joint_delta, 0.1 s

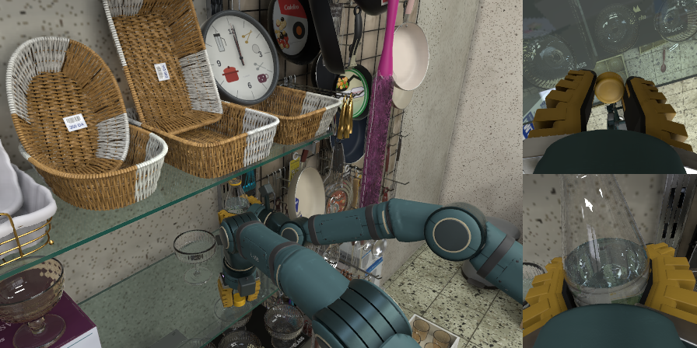R joints -8 65 -3 54 -3 -27 -20, 907 -78 133, 99 14 0, 14 -99 9, 54. L joints -10 61 4 49 -23 64 -6, 748 54 30, 18 -9 -98, -42 -91 0, 26. Torso joints 141. Camera 218 520 661, 63 -65 -43, -72 -70 -1

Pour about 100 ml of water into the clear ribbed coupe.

R454497416504602496403487 L508435481591502468554494
